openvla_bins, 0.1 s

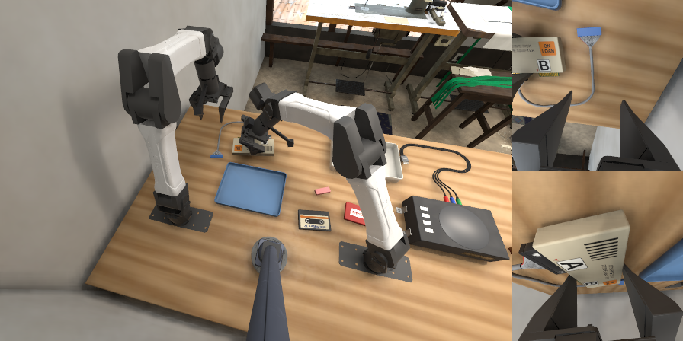R -8 -97 773, -55 37 74, -3 89 -46, 70. L -163 -190 724, 1 51 86, -97 -21 13, 75. Camera 630, 0 -52 -85

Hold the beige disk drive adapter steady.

127 127 127 140 131 131 202 128 128 128 128 128 128 255
